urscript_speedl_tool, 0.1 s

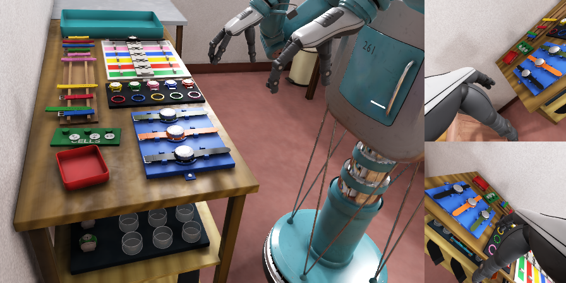R 96 335 885, 0 100 0, -94 0 -34, 96, tips 15 -12 123, 21 106 124, 4 106 125. L 190 246 568, 0 100 0, 94 0 34, 96, tips 15 12 123, 21 -106 124, 4 -106 125. Base. Camera 1297, 6 57 82, 99 -11 0

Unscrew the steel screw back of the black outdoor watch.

speedl(in_tool([0.000, 0.000, 0.000, 0.00, 0.00, 0.00]), a=5) # right
rq_move(0) # right
set_thumb([0.000, 0.000, 0.000]) # right
set_index([0.000, 0.000, 0.000]) # right
set_middle([0.000, 0.000, 0.000]) # right
speedl(in_tool([0.000, 0.000, 0.000, 0.00, 0.00, 0.00]), a=5) # left
rq_move(0) # left
set_thumb([0.000, 0.000, 0.000]) # left
set_index([0.000, 0.000, 0.000]) # left
set_middle([0.000, 0.000, 0.000]) # left
set_base([0.134, -0.131, 0.14])
